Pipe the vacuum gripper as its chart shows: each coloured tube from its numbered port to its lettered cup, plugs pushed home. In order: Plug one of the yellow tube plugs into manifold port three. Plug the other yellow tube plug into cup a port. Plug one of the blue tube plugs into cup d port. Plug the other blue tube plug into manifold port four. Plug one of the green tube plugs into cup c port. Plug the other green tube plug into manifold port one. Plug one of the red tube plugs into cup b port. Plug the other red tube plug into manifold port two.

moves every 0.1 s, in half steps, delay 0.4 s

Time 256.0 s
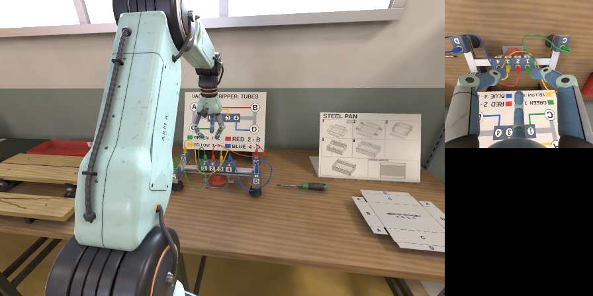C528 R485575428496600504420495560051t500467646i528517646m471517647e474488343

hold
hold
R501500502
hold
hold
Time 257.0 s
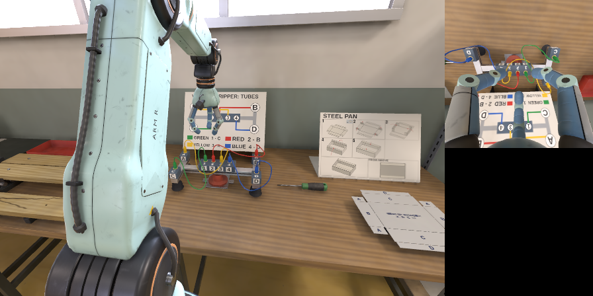C528 R484568419496600503420495560051t500467646i528517646m471517647e473483335

hold
hold
hold
hold
hold
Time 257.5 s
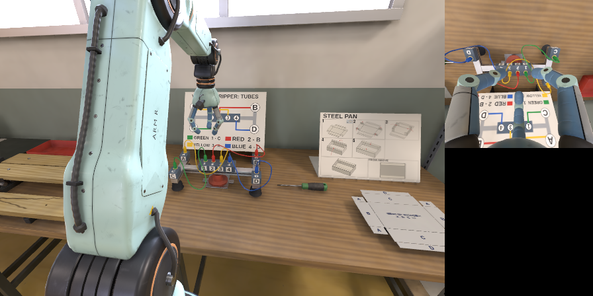C528 R484568419496600503420495560051t500467646i528517646m471517647e473483335

done
